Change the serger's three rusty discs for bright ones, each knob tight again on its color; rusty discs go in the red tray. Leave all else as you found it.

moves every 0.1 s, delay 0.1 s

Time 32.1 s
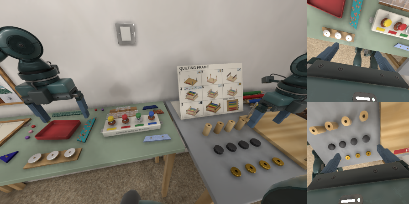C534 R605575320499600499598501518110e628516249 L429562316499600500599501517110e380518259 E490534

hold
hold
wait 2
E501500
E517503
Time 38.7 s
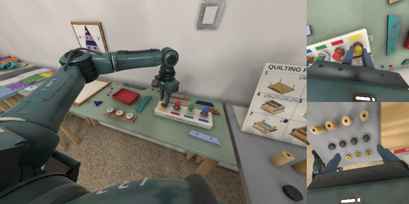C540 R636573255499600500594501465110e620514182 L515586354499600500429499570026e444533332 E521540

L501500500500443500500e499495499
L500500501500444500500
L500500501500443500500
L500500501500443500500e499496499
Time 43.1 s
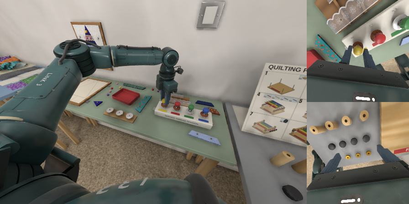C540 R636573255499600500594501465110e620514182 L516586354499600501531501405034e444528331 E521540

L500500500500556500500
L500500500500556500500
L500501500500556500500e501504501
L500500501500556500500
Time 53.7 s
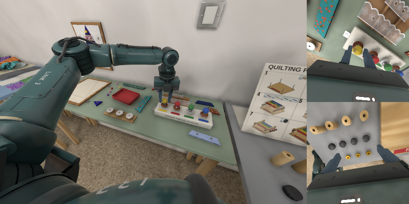C540 R636573255499600500594501465110e620514182 L516586354500600501599500489034e444526331 E521540

L500500500500557500500
L500500500500557501500e500505501
L500500500500556500500
L500500500500556500500e501504501
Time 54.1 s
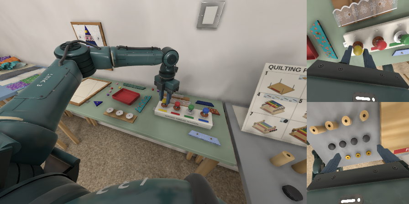C540 R636573255499600500594501465110e620514182 L516586354499600501559501419034e444528331 E521540

L499501500500557500500
L500499500500557500500e499502500
L500500500500556500500
L501500500500557500500
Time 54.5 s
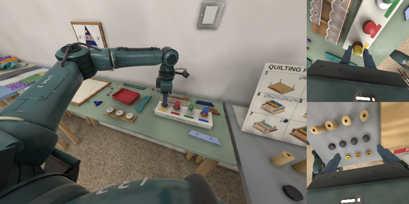C540 R636573255499600500594501465110e620514182 L515586354500600500480500402034e444530331 E521540

L500500500500557500500e501504501
L500500501500556500500
L500500500501556500500
L500500500500556500500e499502500
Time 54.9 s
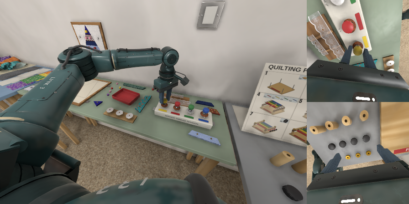C540 R636573255499600500594501465110e620514182 L516586354499600500414500449034e444532332 E521540

L499500500500557500500
L500500500500548500482
L500501500500510500500e500499500
L500500500500469500500
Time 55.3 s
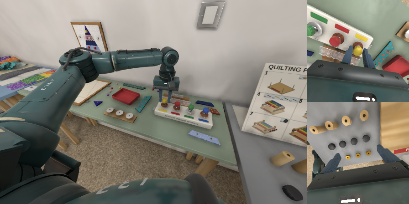C540 R636573255499600500594501465110e620514182 L516586354499600500402499518026e444534332 E521540

L500500500500448500500
L500500500500444500500e499496499
L500500500500443500500
L499500500500443500500
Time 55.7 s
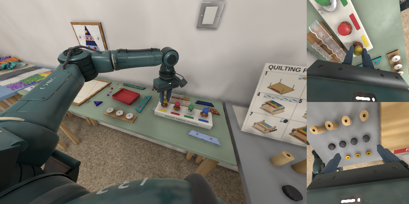C540 R636573255499600500594501465110e620514182 L516586354500600500415500447025e444532332 E521540

L499500500500444500500e499495499
L499500500500444501500
L499500500500443501500
L499500500500443500500e500495499
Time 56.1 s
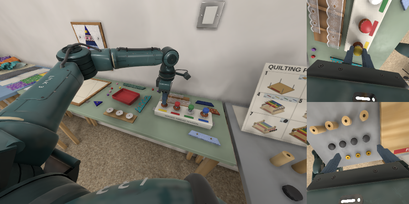C540 R636573255499600500594501465110e620514182 L516586354500600501482501402025e444530332 E521540

L499500499500444500500
L499500499500444500500
L499500499499443500500e501494499
L499500499499444500500
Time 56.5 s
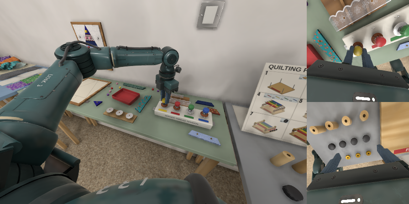C540 R636573255499600500594501465110e620514182 L516586354500600501561501421025e444529331 E521540

L499500499499444500500
L499500498499444500500e501494499
L499500498500444500500
L500500498500444500500
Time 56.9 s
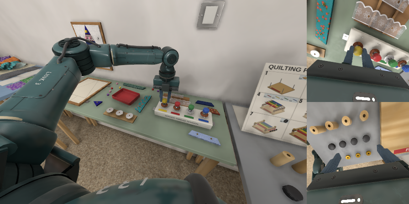C540 R636573255499600500594501465110e620514182 L516586355500600501600500492025e444526331 E521540

L500499498499444500500e502492498
L500499499499444500500
L500498499500444500500
L500498499500443500500
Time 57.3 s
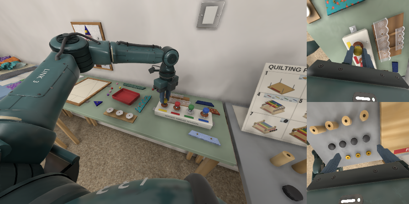C540 R636573255499600500594501465110e620514182 L515586355499600501573500568025e445523330 E521540

L500498499500444500500e501490497
L500499499500448500500
L501498499500467500500
hold
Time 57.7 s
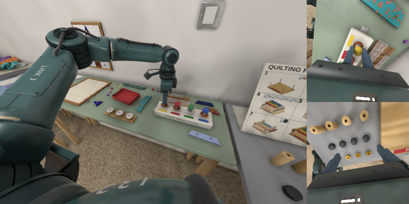C540 R636573255499600500594501465110e620514182 L515585354499600501505499600025e445520329 E521540

hold
hold
L500499500500516500500
L500499500500532500500
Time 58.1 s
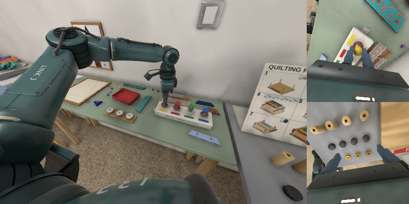C540 R636573255499600500594501465110e620514182 L515585354499600501503499600025e446520329 E521540

L501499500500538500500e499503501
L500499500500538500500
L500499500500538500500
L499499500499538500500
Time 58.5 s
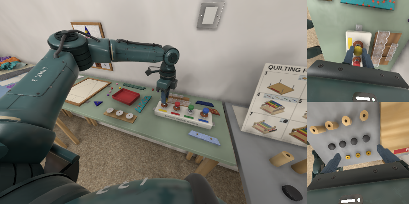C540 R636574255499600500594501465110e620514182 L516585354499600501555500583025e445522330 E521540

L500499500500538500500e498502500
L500499500500536500500
L500499500500530500500
L500499499500522500500
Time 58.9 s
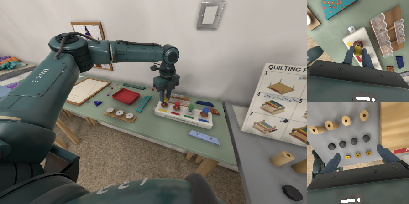C540 R636573255499600500594501465110e620514182 L516584354499600501590500543025e445523330 E521540

L503498494500518500500
L506498488500518500500
L507500485500518500500
L507503485500518500500
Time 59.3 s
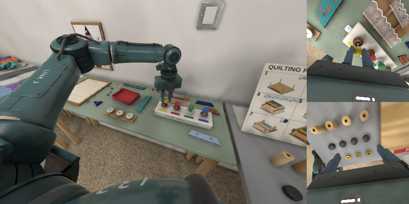C540 R636573255499600500594501465110e620514182 L517584351500600501599500515025e445524330 E521540

L507506486500518500500e505499500
L506509488499517500500
L505512490499517500500
L503515494500517500500
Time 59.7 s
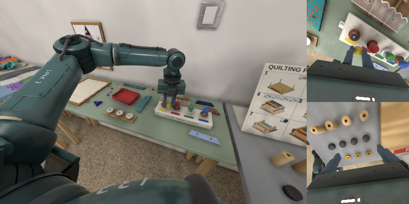C540 R636573255499600500594501465110e620514182 L520586345499600500599501489025e446525330 E521540

L501517497500518500500
L500519499500517500500
L500514500500510500500
L500508500500503500510
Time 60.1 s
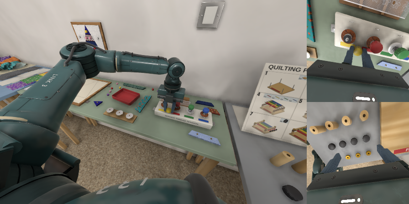C540 R636573255499600500594501465110e620514182 L520594344499600500594501465025e447529331 E521540

L500502500500500500509
L500501500
hold
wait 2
L500497500
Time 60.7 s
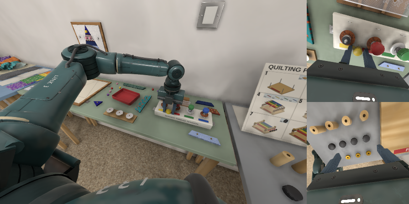C540 R636573255499600500594501465110e620514182 L520595344499600500593501464034e447530332 E521540

L500494500
L500490500
L499485502500500500493
L497478508
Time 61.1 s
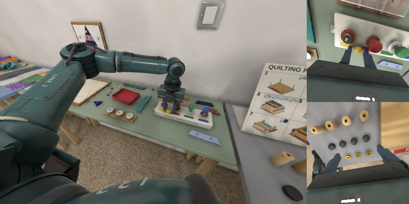C540 R636573255499600500594501465110e620514182 L520592344499600500593501464034e447529331 E521540

L494474515e495488497
L490484522e494493498
L487499526e494501500
L491512518500500500500
